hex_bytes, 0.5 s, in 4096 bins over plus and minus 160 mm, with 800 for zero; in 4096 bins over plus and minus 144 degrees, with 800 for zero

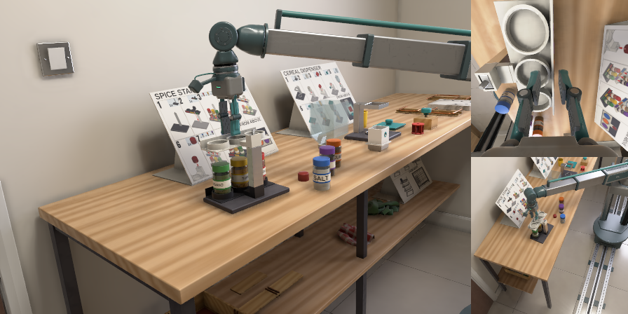R -29 214 1034, 0 100 0, -64 1 77, 26. Base. Camera 391, -2 27 96, 100 7 0

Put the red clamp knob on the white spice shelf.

41E6787277FF7FE62A6A6800800800
